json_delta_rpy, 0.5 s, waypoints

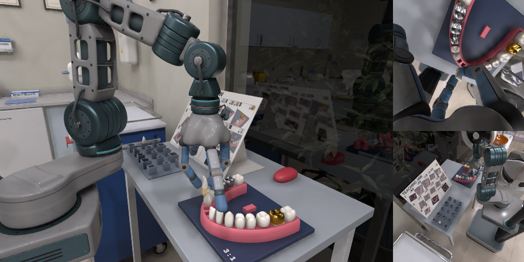R 391 -132 118, 0 1 -100, -29 -96 -1, 160, tips 0 -126 136, 14 0 159, 0 125 137, -14 0 159. Base. Camera 143 -542 383, 46 83 -30, 87 -49 0

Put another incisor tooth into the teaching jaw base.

{"arm": {"position": {"x": 1.5, "y": -16.4, "z": 0.1}, "rotation": {"roll": -0.4, "pitch": -0.2, "yaw": -0.3}, "index": {"index_x": -12.0, "index_y": 0.0, "index_z": -5.7}, "middle": {"middle_x": 0.0, "middle_y": 0.3, "middle_z": -0.5}, "ring": {"ring_x": 11.0, "ring_y": 0.0, "ring_z": -5.1}}}
